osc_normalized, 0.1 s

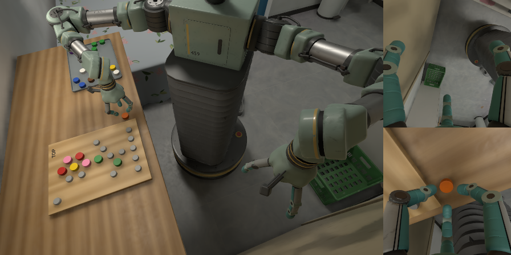R 328 -313 841, 0 0 -100, -96 27 0, 41, tips 0 -29 146, 25 14 147, -24 14 147. L 496 329 1042, 0 0 -100, 0 -100 0, 142, tips 0 82 147, 71 -41 147, -71 -41 147. Base. Camera 724 207 1574, -48 -22 -85, -37 93 -4

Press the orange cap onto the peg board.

[0.003, 0.007, -0.054, 0.000, 0.000, 0.000, 0.42, 0.000, 0.000, 0.000, 0.000, 0.000, 0.000, 0.000, 0.000, 0.000, 0.000, 0.000, 0.000, 0.000, 0.000, 0.000, -1.00, 0.000, 0.000, 0.000, 0.000, 0.000, 0.000, 0.000, 0.000, 0.000, 0.000, 0.000, 0.000]
